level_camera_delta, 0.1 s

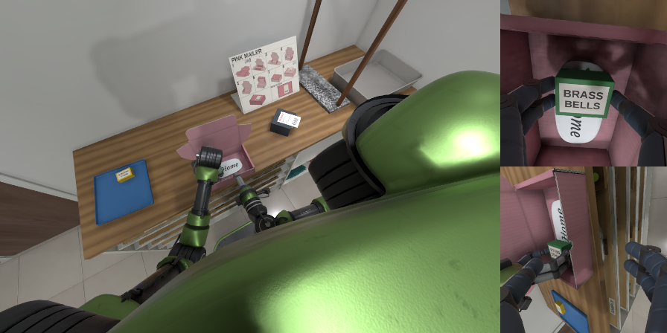R -42 672 222, -31 77 56, 30 64 -71, 97, tips 0 -58 145, 12 56 147, -12 56 147. L -168 737 343, 0 100 0, -41 0 91, 58, tips 0 38 145, 12 -38 147, -12 -38 147. Base. Camera 1593, 0 90 43, 100 0 0

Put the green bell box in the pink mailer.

R500500500500500500501t500500500i500500500m500500500 L500507500500500500485t500486498i500511499m500511499 B500500500
